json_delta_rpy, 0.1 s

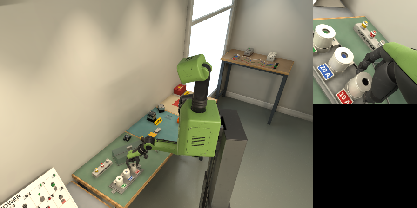R 396 -181 58, 0 0 -100, 100 -8 0, 13, tips 0 26 124, 31 65 125, 6 44 69, -10 42 61. Base. Camera 173 890 1219, 6 -84 -53, -100 -8 2

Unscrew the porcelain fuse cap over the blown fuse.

{"arm": {"grip": 0.09, "thumb": {"thumb_x": -5.9, "thumb_y": -10.8, "thumb_z": 1.6}, "index": {"index_x": 5.4, "index_y": 9.8, "index_z": 3.0}}}
